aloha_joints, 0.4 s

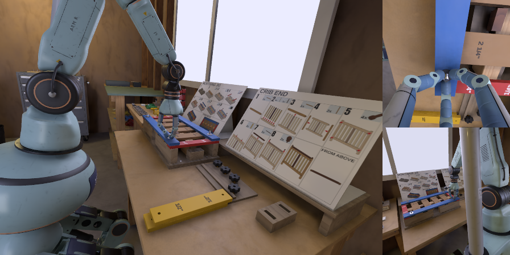R joints 1 4 131 0 35 25, 322 -3 105, 0 0 -100, 90 -43 0, 10, tips 0 -12 147, 13 7 147, -12 6 147. Torso joints 158. Base. Camera 81 -641 340, 45 85 -28, 89 -44 8
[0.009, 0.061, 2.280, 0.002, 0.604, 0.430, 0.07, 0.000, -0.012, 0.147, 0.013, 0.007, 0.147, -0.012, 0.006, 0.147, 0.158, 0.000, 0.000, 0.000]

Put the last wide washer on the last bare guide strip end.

[0.009, 0.062, 2.279, 0.002, 0.604, 0.429, 0.16, 0.000, -0.019, 0.147, 0.016, 0.010, 0.147, -0.016, 0.009, 0.147, 0.158, 0.000, 0.000, 0.000]
